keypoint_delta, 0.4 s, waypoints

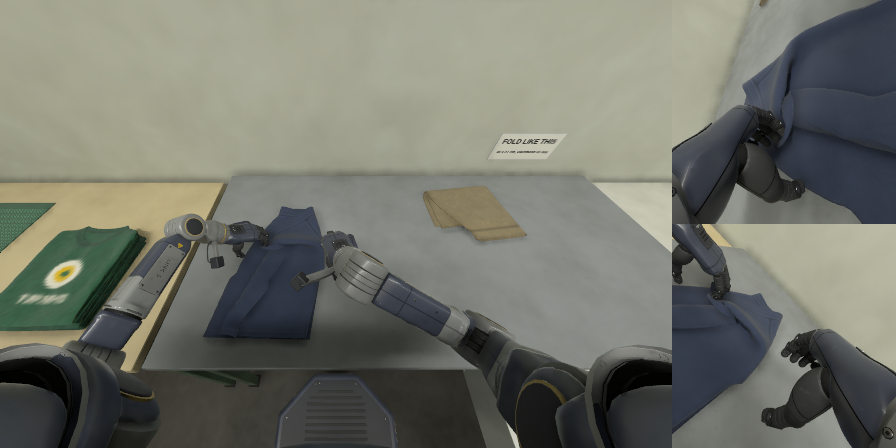R -11 516 306, -4 99 16, -26 -17 95, 75, tips 15 2 124, 21 91 125, 4 92 125, -13 92 122, -27 91 109. L -274 627 417, -7 99 13, -83 1 -56, 63, tips 15 -7 124, 21 -86 125, 4 -85 125, -13 -85 122, -27 -85 109. Base. Head 0 50. Camera 1493, 0 77 64, 100 0 0

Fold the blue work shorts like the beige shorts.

R500500500502501495499499504t500500500i500500500m500500500r500499500l499502500 L501501504518502509497499491t500493500i500508500m500506500r500506500l500505500 B500500500 E501500
